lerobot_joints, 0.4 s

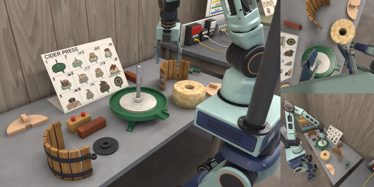R joints -58 21 -70 126 15 39 40, 422 -77 246, 12 -20 -97, -86 -50 0, 84. Torso joints 356. Base. Camera -253 772 671, 62 -61 -49, -70 -71 1
{"j1.pos": -58.2, "j2.pos": 21.1, "j3.pos": -70.0, "j4.pos": 126.2, "j5.pos": 15.0, "j6.pos": 38.5, "j7.pos": 39.7, "grip.pos": 61, "t1.pos": 356.0, "forward.pos": 0.0, "left.pos": 0.0, "turn_left.pos": 0.0}

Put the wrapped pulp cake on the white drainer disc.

{"j1.pos": -25.9, "j2.pos": 33.6, "j3.pos": -56.5, "j4.pos": 121.9, "j5.pos": 39.9, "j6.pos": 44.0, "j7.pos": 3.7, "grip.pos": 61, "t1.pos": 354.7, "forward.pos": -0.2, "left.pos": -0.3, "turn_left.pos": 0.0}
